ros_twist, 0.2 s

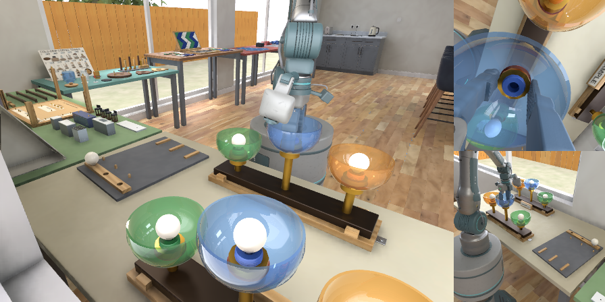R 298 327 195, 5 4 -100, 83 55 6, 54. Base. Camera 737 805 484, -43 -79 -44, -88 47 1

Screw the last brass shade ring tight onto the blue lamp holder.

twist: {linear: {x: 0.015, y: -0.057, z: -0.001}, angular: {x: 0.03, y: 0.00, z: -2.12}}
gripper: {position: 0.045}
cmd_vel: {linear: {x: 0.000, y: 0.000}, angular: {z: 0.00}}
